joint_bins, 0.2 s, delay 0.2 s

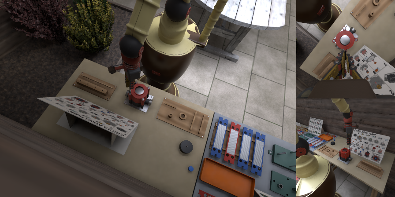R joints 7 -4 33 110 -1 40 -142, 461 -59 1021, 1 -1 -100, 71 71 0, 4. Torso joints 257. Base. Camera 827 124 1756, -41 -9 -91, -39 92 8

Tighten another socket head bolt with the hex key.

127 129 128 127 125 129 223 0 128 128 128 128
